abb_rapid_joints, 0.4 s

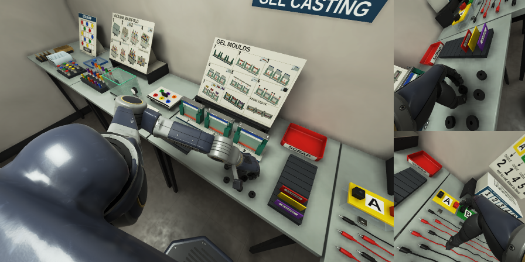R joints 80 66 -63 111 62 -87 17, 452 -360 203, 0 0 -100, 100 0 0, 96, tips 15 -12 123, 21 106 124, 4 106 125, -13 107 122, -28 104 102. L joints 48 71 -112 108 41 -42 36, 432 60 21, 3 -2 -100, -71 70 -4, 30, tips 15 -25 125, 24 -69 125, 7 -69 126, -10 -40 66, -21 -39 60. Torso joints 559. Base. Head 37 49. Camera 95 46 617, 52 40 -75, 60 -80 0
T_ROB_R: MoveAbsJ [80.4,65.7,-63.3,111.2,61.6,-86.9,17.1], vmax, fine, tool0;
T_ROB_R: g_MoveTo 96.0;
T_ROB_R: Set_thumb [14.9,-12.0,123.1];
T_ROB_R: Set_index [21.1,105.6,124.2];
T_ROB_R: Set_middle [4.0,106.3,125.3];
T_ROB_R: Set_ring [-12.5,106.7,121.6];
T_ROB_R: Set_little [-28.2,104.4,102.2];
T_ROB_L: MoveAbsJ [47.7,70.7,-112.5,108.4,41.0,-41.8,35.7], vmax, fine, tool0;
T_ROB_L: g_MoveTo 29.5;
T_ROB_L: Set_thumb [14.7,-24.6,124.7];
T_ROB_L: Set_index [23.6,-69.2,125.4];
T_ROB_L: Set_middle [6.8,-69.0,125.8];
T_ROB_L: Set_ring [-9.9,-40.2,65.9];
T_ROB_L: Set_little [-21.1,-39.1,59.7];
Set_torso [558.9];
Set_base [0.0,0.0,0.0];
Set_head [37.1,48.7];

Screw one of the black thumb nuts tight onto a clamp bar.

T_ROB_R: MoveAbsJ [80.3,65.6,-63.5,111.0,61.4,-86.7,17.0], vmax, fine, tool0;
T_ROB_L: MoveAbsJ [47.8,69.1,-113.2,107.3,39.8,-41.2,35.3], vmax, fine, tool0;
T_ROB_L: g_MoveTo 4.7;
T_ROB_L: Set_thumb [15.4,-32.7,124.7];
T_ROB_L: Set_index [23.6,-61.0,125.4];
T_ROB_L: Set_middle [6.8,-59.2,125.8];
T_ROB_L: Set_ring [-9.9,-40.3,65.6];
T_ROB_L: Set_little [-20.8,-39.2,59.8];
Set_torso [559.8];
